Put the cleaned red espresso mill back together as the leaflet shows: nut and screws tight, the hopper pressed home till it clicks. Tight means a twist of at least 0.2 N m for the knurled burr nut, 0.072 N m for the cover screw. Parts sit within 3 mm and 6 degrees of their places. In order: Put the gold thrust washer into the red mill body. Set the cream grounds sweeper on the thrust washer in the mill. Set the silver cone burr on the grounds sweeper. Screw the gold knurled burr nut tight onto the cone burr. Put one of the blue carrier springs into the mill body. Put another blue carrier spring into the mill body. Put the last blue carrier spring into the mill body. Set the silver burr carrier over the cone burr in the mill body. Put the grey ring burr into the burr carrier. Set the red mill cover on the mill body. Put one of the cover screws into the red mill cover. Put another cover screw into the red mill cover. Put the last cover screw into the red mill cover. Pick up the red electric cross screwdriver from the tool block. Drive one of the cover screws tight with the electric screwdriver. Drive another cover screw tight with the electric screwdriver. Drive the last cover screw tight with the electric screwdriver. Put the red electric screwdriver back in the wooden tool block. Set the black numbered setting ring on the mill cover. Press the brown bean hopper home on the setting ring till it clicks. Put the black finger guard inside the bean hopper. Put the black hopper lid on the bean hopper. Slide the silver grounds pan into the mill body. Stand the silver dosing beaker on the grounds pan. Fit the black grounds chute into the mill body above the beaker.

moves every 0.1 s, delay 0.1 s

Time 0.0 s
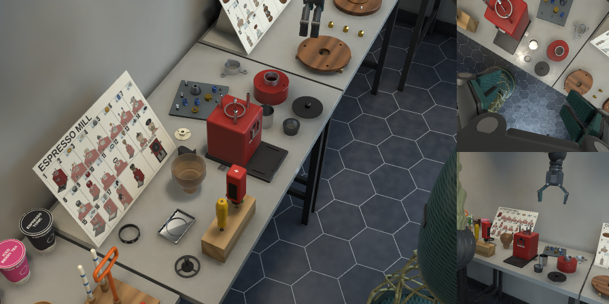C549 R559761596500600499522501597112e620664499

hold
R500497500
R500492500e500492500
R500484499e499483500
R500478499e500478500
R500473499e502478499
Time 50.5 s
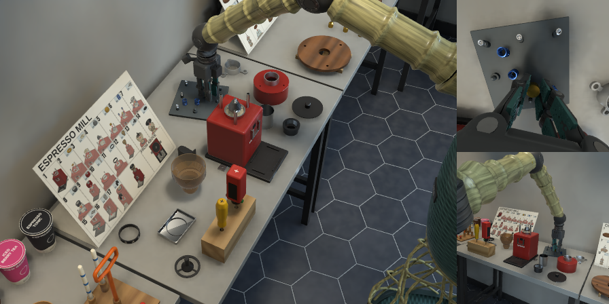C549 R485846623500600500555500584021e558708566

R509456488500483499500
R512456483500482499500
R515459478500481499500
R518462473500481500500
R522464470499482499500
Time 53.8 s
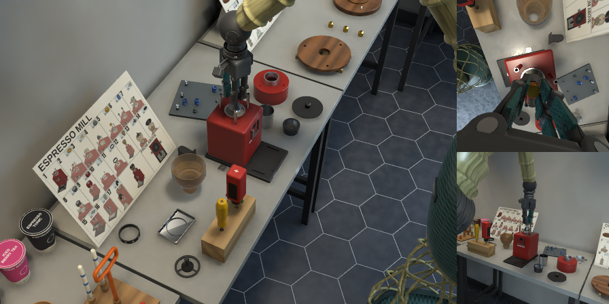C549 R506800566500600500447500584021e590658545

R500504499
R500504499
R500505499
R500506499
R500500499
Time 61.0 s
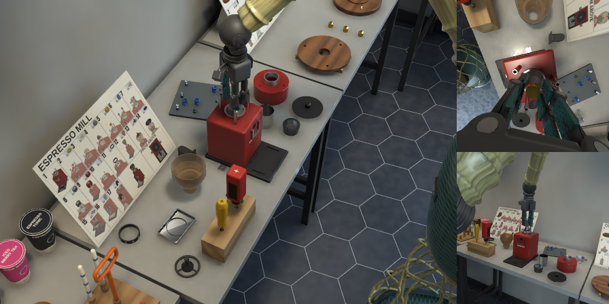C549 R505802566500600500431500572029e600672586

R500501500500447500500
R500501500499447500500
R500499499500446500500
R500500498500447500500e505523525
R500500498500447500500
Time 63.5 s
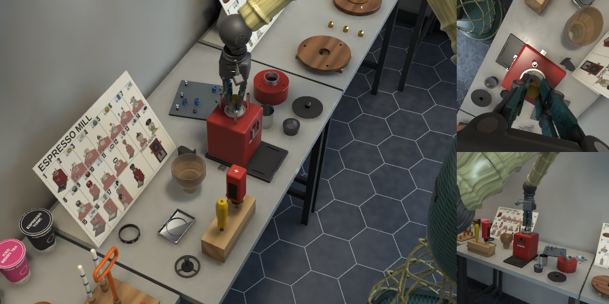C549 R506802567500600499412500547021e602675592

R500500498500551500500e491479468
R500500498501551500500
R500500498501552500500e490481464
R500500498500553500500
R500500498500552500500
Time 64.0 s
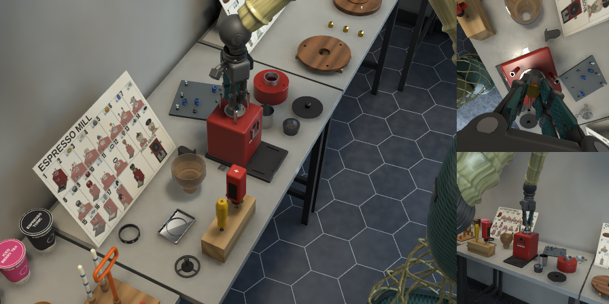C549 R505802567500600500478500598021e597665574

R500500498501551500500
R500499498501552500500
R500499499500552500500
R500499499500552500500e489493461
R500499499501552500500
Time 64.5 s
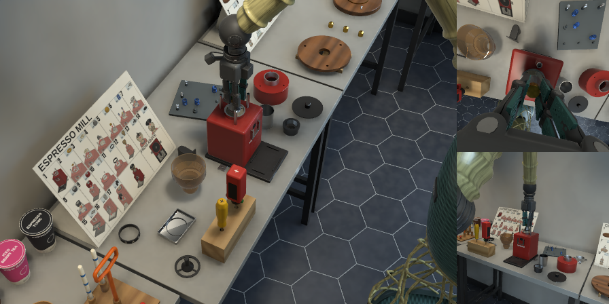C549 R505802566500600499568500573021e591659553

R500499499501551500500
R500499499501551500500
R500499499501551500500e488500460
R500499499501551500500
R500499499500551500500
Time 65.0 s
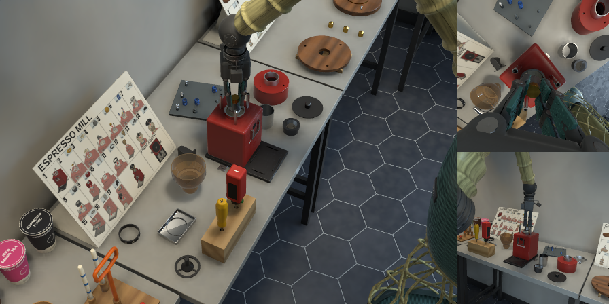C549 R506802566500600499599500486021e584659531

R500499499501551501500
R500499499501552500500
R500499499501551500500
R500498500501547500510
R500498500501530500508
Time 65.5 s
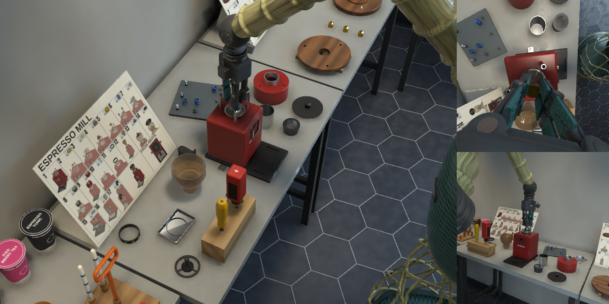C549 R505802566500600499539499408022e577664510

hold
hold
hold
R500501500500500500500
R500500499
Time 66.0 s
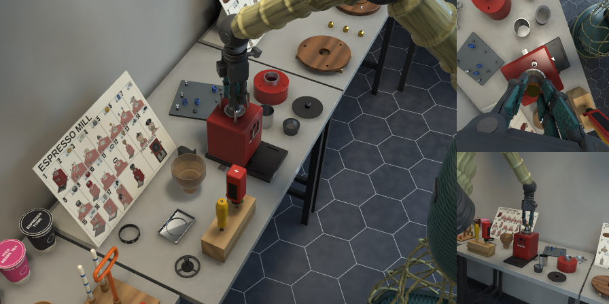C549 R505802566500600500530500405029e576665508

hold
hold
hold
hold
R500500500500478500500e507492519
R500500500500456500500
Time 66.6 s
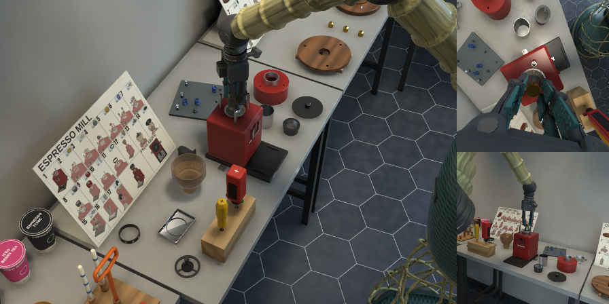C549 R505802566500600500550500414029e577664511

R501499500500448500500
R501500500500448500500
R500500498500449499500
R499500499500448499500
R500499500500448500500e514496544
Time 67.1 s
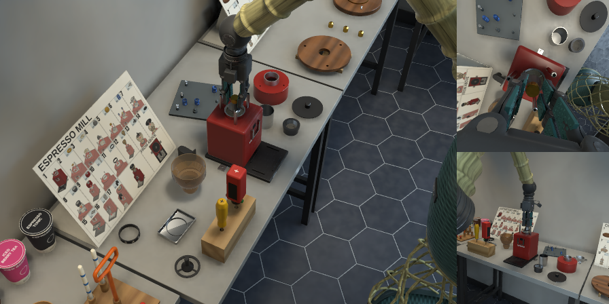C549 R505802566500600500599500484029e584659531

R500499500500448500500
R500500500500448500500
R500501499500449499500
R500500499500449499500
R500500499500448499500
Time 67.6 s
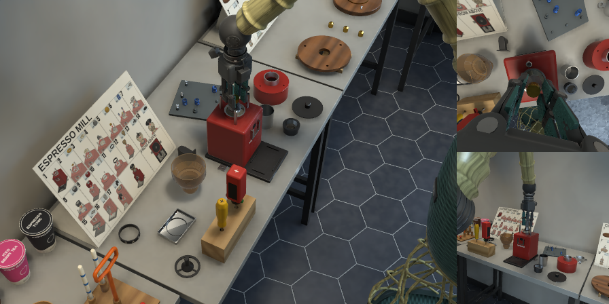C549 R505802566500600500569500573029e591659553

R501500500499448500500e513510544
R500500500499449500500
R500500500500449500500e511514542
R500500499500448500500
R500500498500448500500
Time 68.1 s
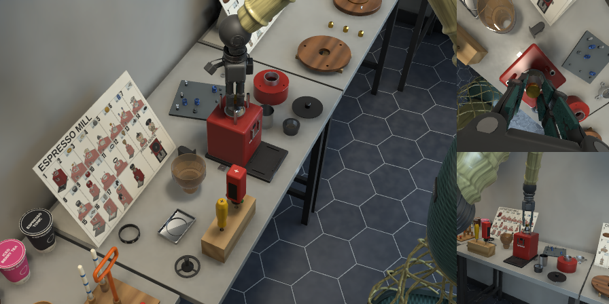C549 R505802566500600500478500598029e597666576

R500500499500449500500
R500500499500448500500e509521535
R500500499500448499500
R500500500500449499500
R500500499500448500500e507523529
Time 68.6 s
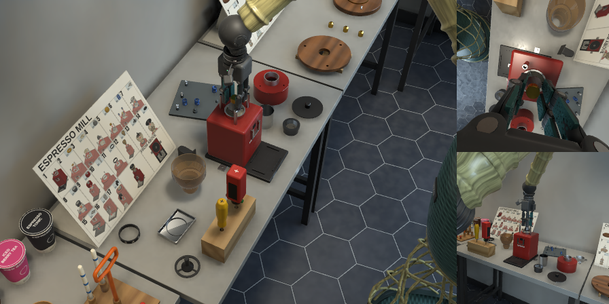C549 R505802566501600500407501537029e602677593

R500500499500448500500
R501500499500449500500
R500500499500448500500e505522523
R500500498500447500500
R500500499500448500500
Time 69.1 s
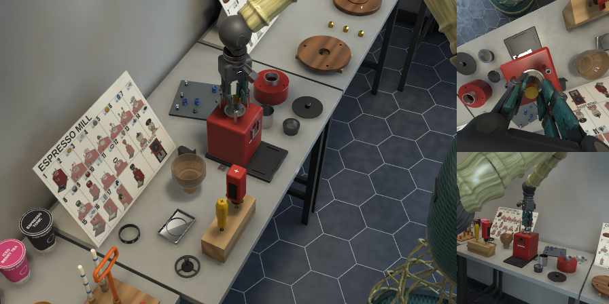C549 R506802566500600500417500444029e605688606

R500500499500448500500
R499500499500447500500e503521516
R499500499500451499500
R499500499500469500500
R500500499
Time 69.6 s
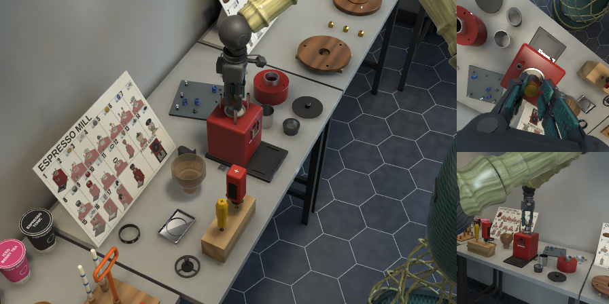C549 R505802566500600500488500401029e606697612

hold
hold
R500500499500500500487
hold
hold
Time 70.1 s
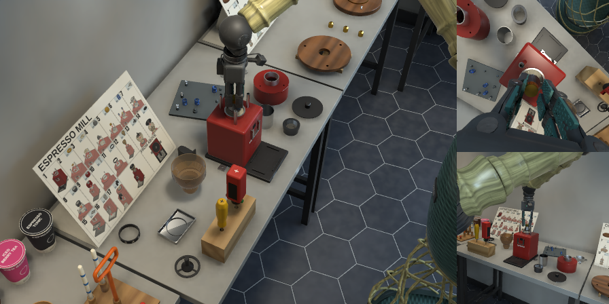C549 R506802567500600500489500401021e606697613

hold
R500499497500504500500
R500499497499522500494e498495496
R500499497499542500500
R500500496500552500500e497483487
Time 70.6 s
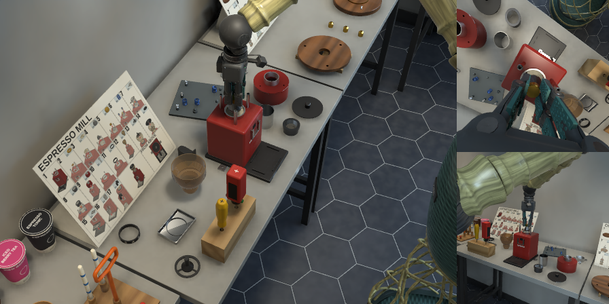C549 R506802567500600500450500414021e606694611

R500500496500554500500e496482485
R500500496500553500500e496481483
R500500497500553500500
R500500497500554501500
R500500497500555501500
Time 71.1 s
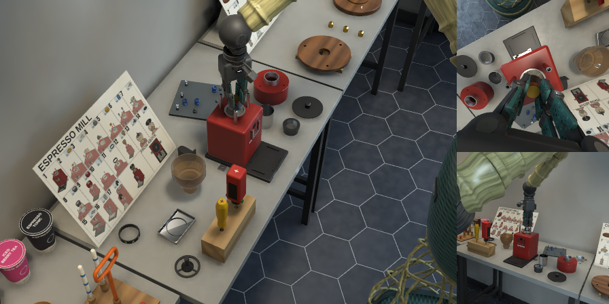C549 R506802567500600500400500495021e604684601

R500499497500554500500e494478475
R499499497500554500500
R500499497500554500500
R500499497500554500500e492479468
R500499498500554500500
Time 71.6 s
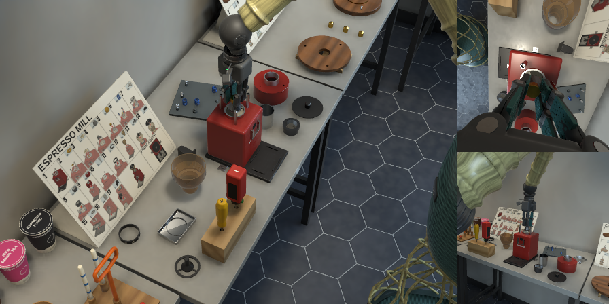C549 R506802567500600500433500575021e600672586

R500499498500554500500
R500499498501554500500e489481461
R500499498501554500500
R500499498500554500500
R500499498500554500500
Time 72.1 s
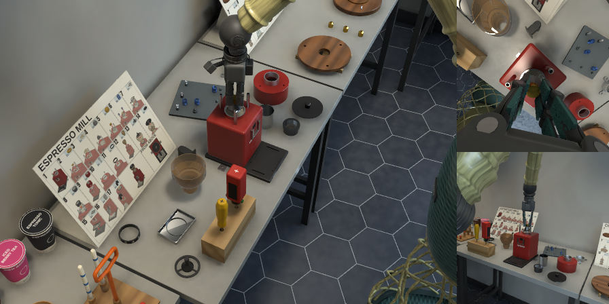C549 R506802566500600499536500593021e595663567

R500499498501553500500
R500499499500553500500e488491458
R500499499500553500500
R500499499501553500500e488496458
R500499499501553500500
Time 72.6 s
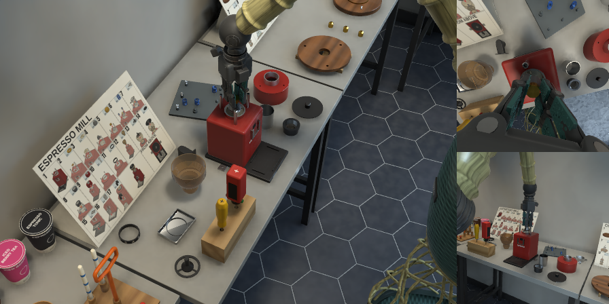C549 R506802566500600499595500530021e588659545

R500499499501553500500
R500499499501553500500
R500498499501553500500
R500498499501553500500
R500498500501553500500e487508460
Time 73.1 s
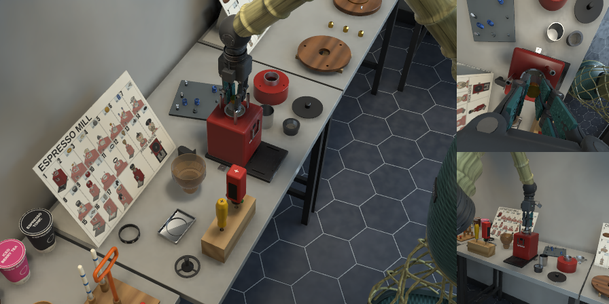C549 R505803566500600499577499436021e581661522

R500498500501552500500
R500498500501551500500
R500498500501550500500e490512467
R500498499501547500510e495506482
R500498500501532500508e499502493
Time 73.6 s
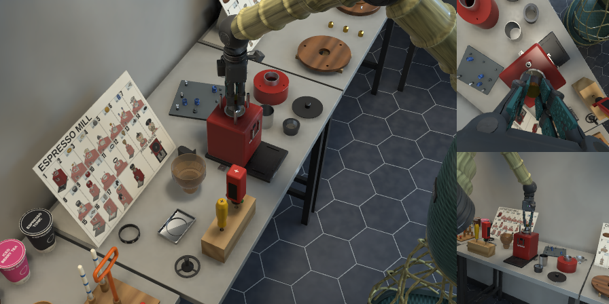C549 R505803566500600499493499400021e575666506

R500498500501514500500
hold
hold
hold
hold
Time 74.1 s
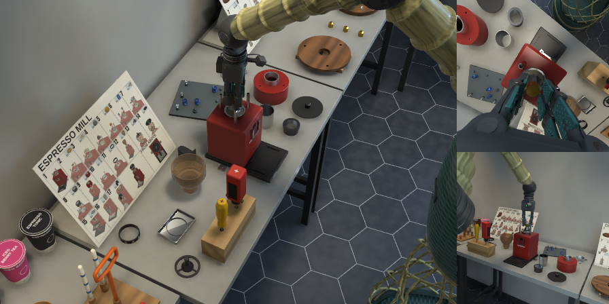C549 R505802566500600500481500402029e575666505

hold
R500500499500478500500
R500500499500456500500
R501499501500448500500
R501499501500449499500e514487542
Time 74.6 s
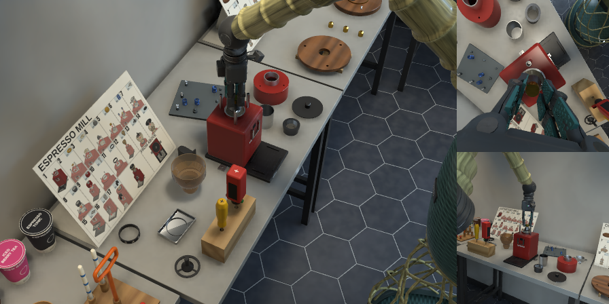C549 R506802566500600500532500405029e579662515

R500499499500449499500
R499500499499448500500
R500500500499448500500
R500499500500449500500
R500500499500449500500
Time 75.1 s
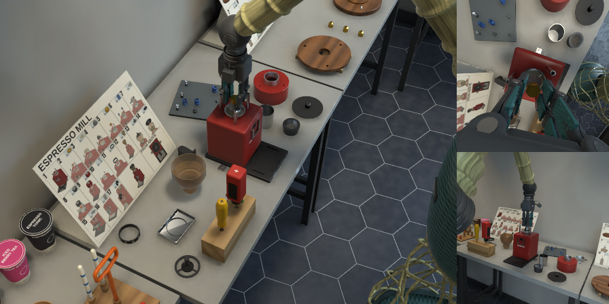C549 R505802566500600500596500473029e586658538

R500500499500449499500
R500500500500448499500e513504543
R500500500500448500500
R501500500500448500500
R500500499500448500500
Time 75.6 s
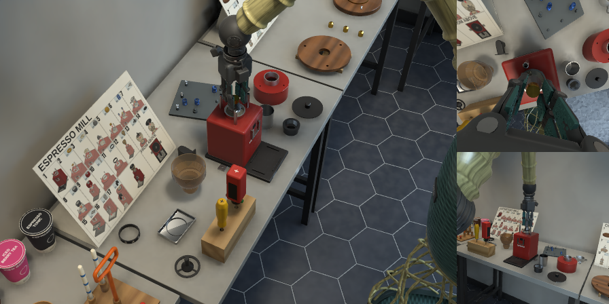C549 R506802566500600500577500564029e593660559

R500500498500448499500
R500500499500449499500e511515542
R500500499500449500500
R500500500499448500500
R500500499500448499500
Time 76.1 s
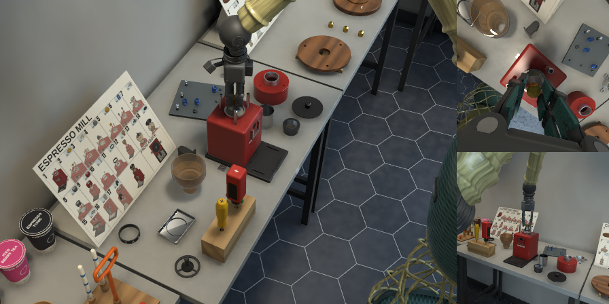C549 R506802566500600500489500599029e599668580

R499500499500449500500
R500500499500449500500e509522534
R501500499500449500500
R500500500500448500500
R500500499500448499500
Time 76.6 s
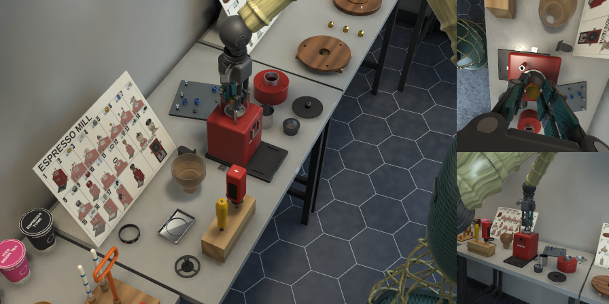C549 R505802566500600500408500539029e603679597

R500500498500448499500e505524525
R500500499500448500500
R500501500500448500500
R500500499500449500500
R500500498500449500500e503521518
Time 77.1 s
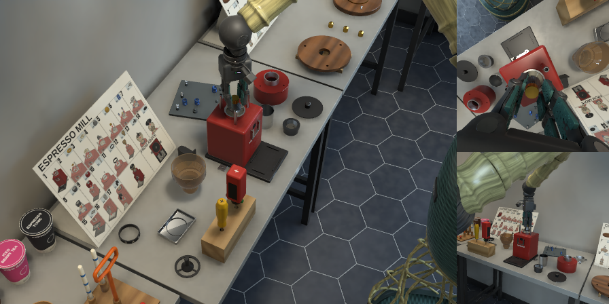C549 R506802566500600500411500455029e605690607

R500499499500448500500
R499500500500449500500
R499501499500452499500e502517511
R500500499500469499500
R500499499500489500500
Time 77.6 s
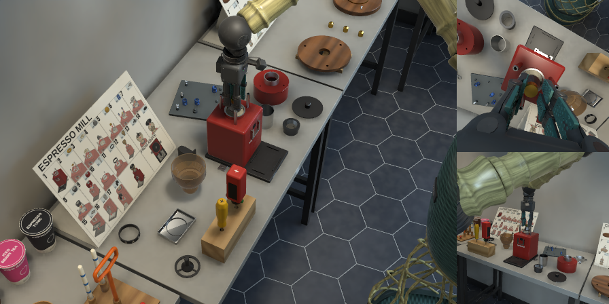C549 R505802566501600500474500403029e606699614

hold
hold
R500500499500500500487
hold
hold
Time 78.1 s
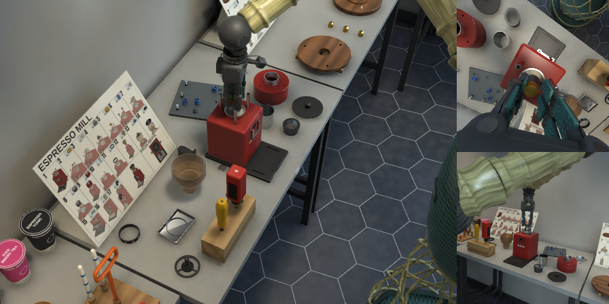C549 R506802567500600501476501403021e606699614

hold
hold
R500500496499500500494
R500500496499512500500
R500500496499534500500
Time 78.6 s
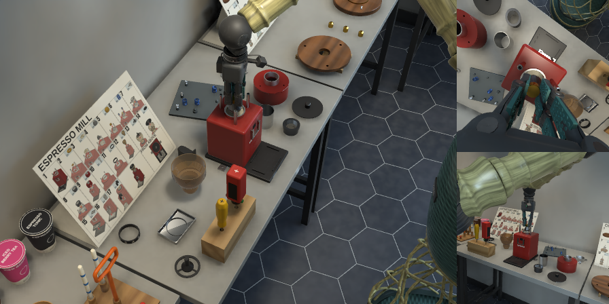C549 R506802567500600500470500405021e606699614

R500500496499549501500e498485490
R499500496500553501500e497484488
R500500496500553500500e496483486
R499500496500554500500e496481483
R499500496500555500500e496479481
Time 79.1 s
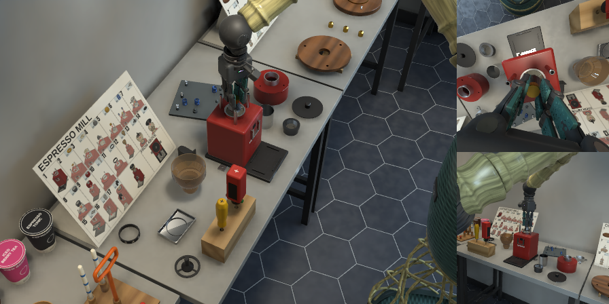C549 R506802567500600500405500469021e605690607

R499500497500554500500e495478479
R500500497500554501500
R500500497500554501500
R499500497500554500500e493478474
R499500497500555500500
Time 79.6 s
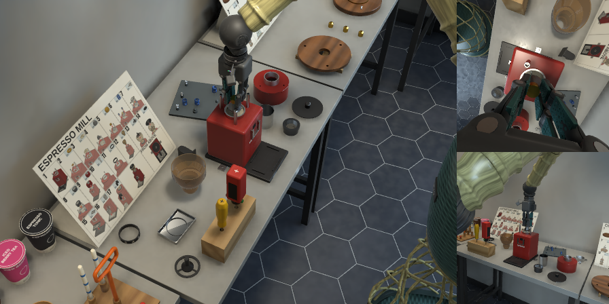C549 R506802567500600500423500564021e602678595

R499500497500554500500
R500500497500555500500e491479466
R500500498500555500500
R500500498500554500500
R500500498501554500500e489482460
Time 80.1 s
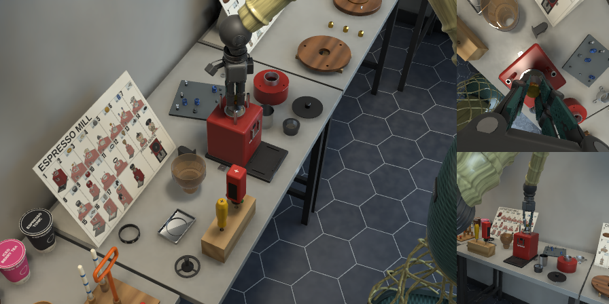C549 R506802567500600499513501599021e598667577

R500499498501553500500
R500499498500554500500
R500499498500555500500
R500499499501554500500e487490457
R500499499501553500500
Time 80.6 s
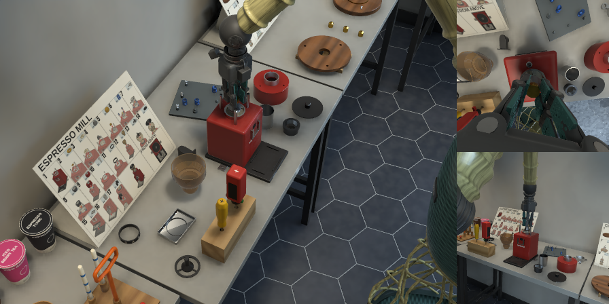C549 R506803566500600499590500544021e592660556

R500499499500555500500
R500499499500554500500
R500499499501553500500e487499457
R500499499501553500500
R500499499501554500500
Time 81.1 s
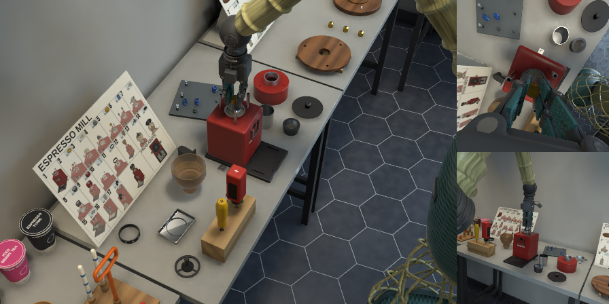C549 R506803566500600499585500447021e585659534

R500499499501553500500
R500499500501553500500
R500498500501552500500e487510460
R500498500501542500510
R500498500501520500508
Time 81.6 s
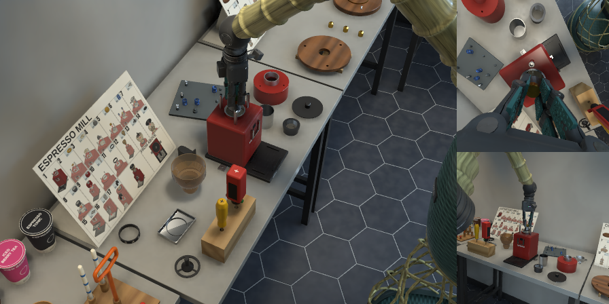C549 R505803566500600499508499400027e578663513

hold
hold
hold
R500500499500500500500
hold
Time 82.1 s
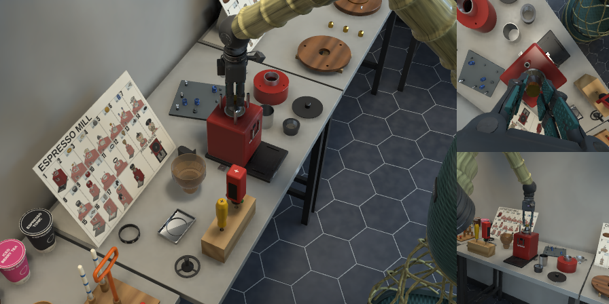C549 R505803566500600500504500400029e577664512

hold
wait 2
R501500500500478500500
R501500500500455499500
R500500501500446499500
R500500500500446500500
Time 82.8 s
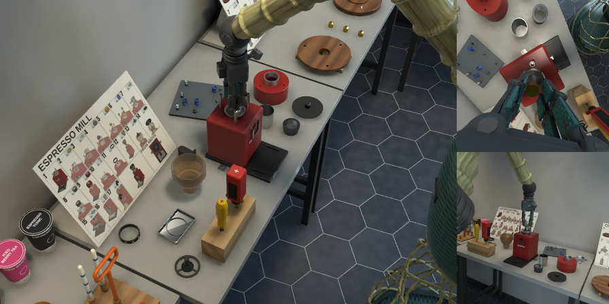C549 R506803566501600500553500415029e581661522

R500500498500446500500e515493545
R500499499500447499500
R500499500500446499500
R500500500499446500500
R500500499499447500500
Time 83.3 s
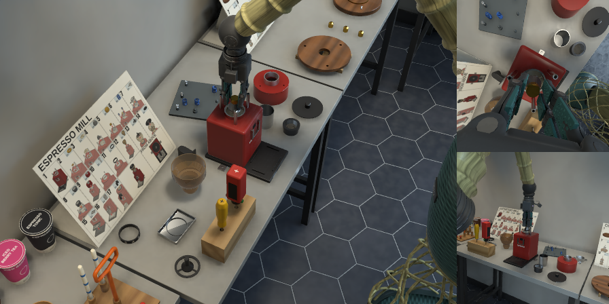C549 R506802566500600500600500491029e588659545

R500500499500447500500e513506544
R500501499500446499500
R500501500500446499500
R500500500500446500500
R500499499500446500500e512514542
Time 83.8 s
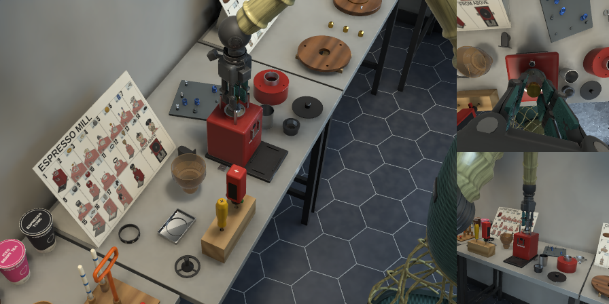C549 R505803566500600500561500580029e595663567

R500499499500447500500
R500500499500447500500
R500501499500447499500
R500500499500447499500e509523537
R500500499500446500500
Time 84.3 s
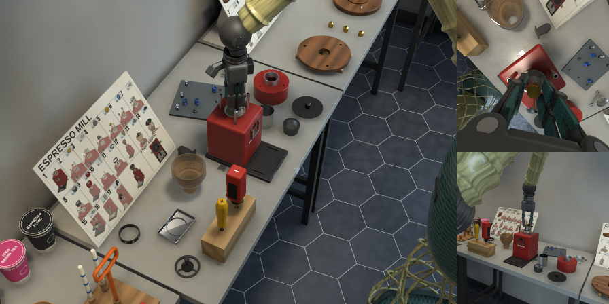C549 R505802566501600500456500590029e600673588

R500501500499447500500
R500500499500446500500
R500500499500446500500e506523527
R500500498500447500500
R500500499500446500500e505524523
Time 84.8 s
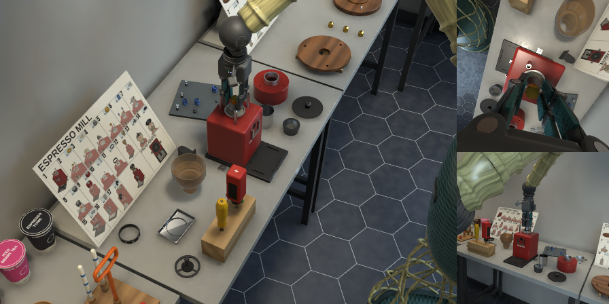C549 R505802566500600500402500520029e604685603

R500500499500447499500
R500500499500446499500
R500499499500446500500e503520517
R500500499500446500500
R499500500500447500500
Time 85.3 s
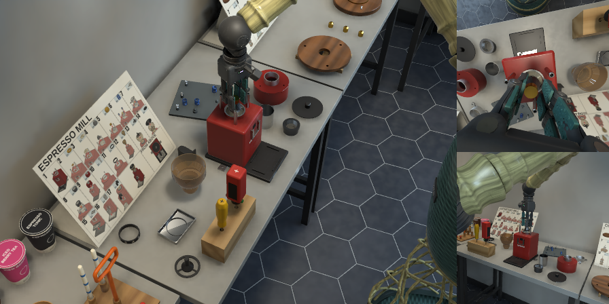C549 R506802566500600500438500421029e605696612

R500501499500450500500e503518512
R500500499500468500500
hold
hold
hold
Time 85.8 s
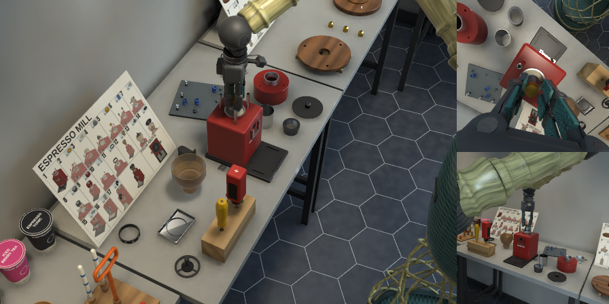C549 R505802566500600500482500402029e606701615

R500500499500500500487
hold
hold
hold
R500499496499504500500
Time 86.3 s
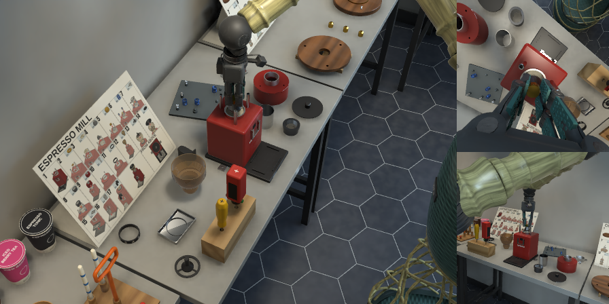C549 R506803567500600500482501402021e606701615

R500499496499523500494
R500500496500543501500e498487491
R500500496500552501500e498484489
R499500496500554500500e496482486
R499500496499555500500e496481484
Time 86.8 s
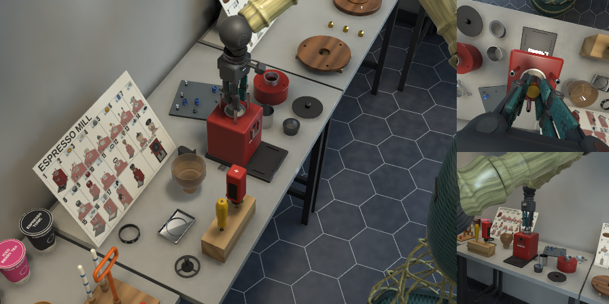C549 R506803567500600500428500431021e605694610

R499500496500554500500e496480483
R500500497500554500500e496479482
R500500497500556501500
R499500497500555500500e495478477
R499500497500555500500
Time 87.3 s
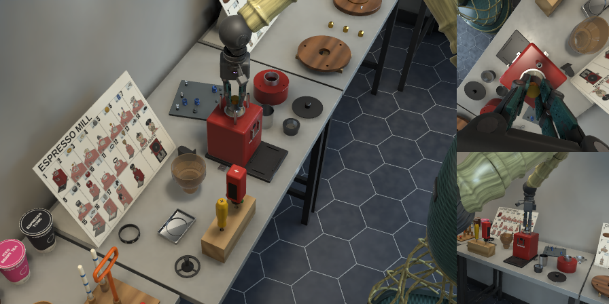C549 R506803567500600500403500525021e603683600

R499500497500554500500e493477473
R499500497500555500500
R500500497501555500500e491477468
R500499497501555500500
R500499498500555500500
